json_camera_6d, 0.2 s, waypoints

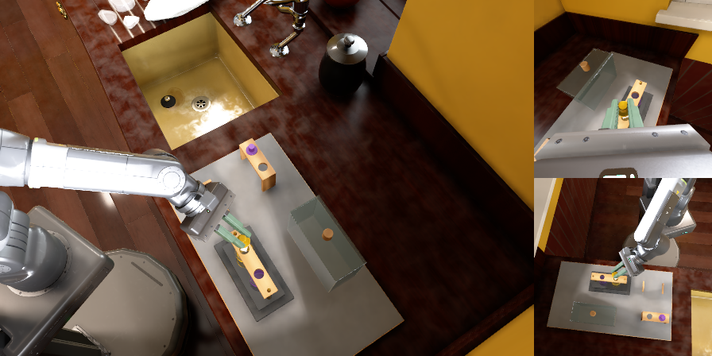R -53 123 863, 65 61 45, -48 79 -37, 15. Camera 1031, 0 -43 -90
{"arm": {"position": [-0.053, 0.123, 0.863], "rotation": [0.583, -0.028, -0.812, -0.482, 0.792, -0.373], "gripper": 0.015}}

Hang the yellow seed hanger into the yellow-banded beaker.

{"arm": {"position": [-0.053, 0.135, 0.886], "rotation": [0.584, -0.029, -0.812, -0.482, 0.792, -0.375], "gripper": 0.010}}
